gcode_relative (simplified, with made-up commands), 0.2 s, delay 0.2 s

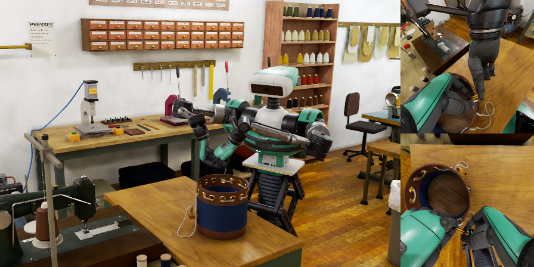R 451 -49 1102, -39 77 -51, 36 -38 -85, 1, tips 15 36 125, 16 58 126, 6 46 63, -10 43 56, -22 42 51. L 474 -22 1105, -40 -6 -91, -70 67 26, 0, tips 15 -37 125, 16 -56 126, 7 -44 66, -9 -40 58, -21 -40 53. Base. Camera 2010 835 1708, -81 -52 -25, -54 84 2

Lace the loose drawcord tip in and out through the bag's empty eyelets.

T1 G91 G1 X0.0 Y0.0 Z0.0 A0.0 B0.0 C0.0 S9.6
T1 M100 (thumb) 0.0 -5.2 0.1
T1 M100 (index) -0.1 2.9 -0.1
T1 M100 (middle) 0.0 0.0 2.2
T1 M100 (ring) 0.1 -1.3 2.3
T1 M100 (little) 0.4 -1.4 2.9
T2 M100 (middle) 0.0 -1.1 -1.3
T2 M100 (ring) -1.0 -0.7 -0.3
